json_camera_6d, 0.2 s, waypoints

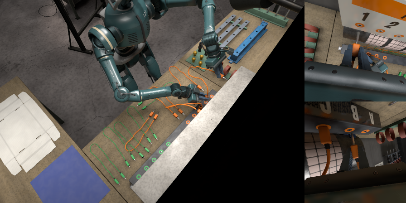R 322 -26 1168, 91 19 38, -3 -86 50, 15. L 364 -145 1036, 42 73 54, -68 64 -34, 15. Base. Camera 1134, -9 -50 -86
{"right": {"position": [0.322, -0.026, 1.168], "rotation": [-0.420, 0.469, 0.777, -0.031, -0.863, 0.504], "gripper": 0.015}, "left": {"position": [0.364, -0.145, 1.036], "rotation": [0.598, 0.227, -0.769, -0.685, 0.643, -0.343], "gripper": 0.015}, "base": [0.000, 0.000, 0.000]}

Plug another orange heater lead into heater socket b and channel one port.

{"right": {"position": [0.326, -0.023, 1.166], "rotation": [-0.420, 0.471, 0.776, -0.033, -0.862, 0.505], "gripper": 0.000}, "left": {"position": [0.369, -0.135, 1.044], "rotation": [0.580, 0.230, -0.781, -0.682, 0.662, -0.311], "gripper": 0.000}, "base": [0.000, 0.000, 0.000]}
